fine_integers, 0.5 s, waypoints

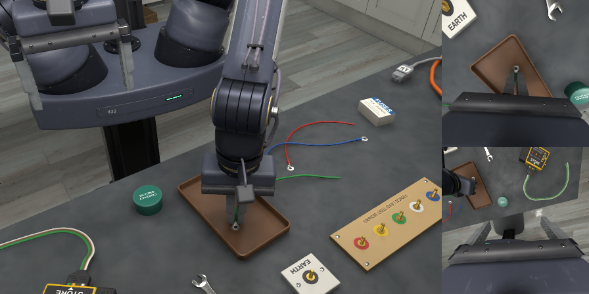R 424 -138 258, 0 0 -100, 0 -100 0, 110. L 521 50 18, -1 0 -100, -44 -90 0, 5. Camera 934 -165 567, -69 31 -65, 40 91 1
42363,-13789,25804,-31414,3,35,11000,52143,5033,1835,30605,-7056,-108,455

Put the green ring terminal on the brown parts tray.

42344,-13746,25861,-31415,4,23,11000,52142,5023,1814,30605,-7040,-102,2755
